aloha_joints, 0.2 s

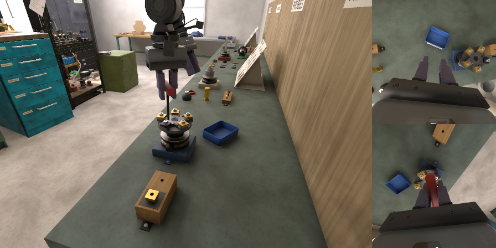R joints 79 0 -111 95 -70 -13 58, 337 50 229, 0 0 -100, -80 -60 0, 21. L joints 47 80 -96 129 -15 -39 -93, 350 295 234, 47 -15 -87, -31 -95 0, 30. Torso joints 648. Base. Camera 526 -423 424, -24 84 -50, 96 28 1
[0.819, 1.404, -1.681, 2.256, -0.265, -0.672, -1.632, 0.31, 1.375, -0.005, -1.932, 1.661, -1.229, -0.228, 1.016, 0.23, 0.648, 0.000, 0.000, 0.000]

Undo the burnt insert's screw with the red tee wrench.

[0.816, 1.401, -1.683, 2.251, -0.258, -0.672, -1.637, 0.31, 1.372, -0.006, -1.932, 1.659, -1.228, -0.230, 1.416, 0.00, 0.650, 0.000, 0.000, 0.000]
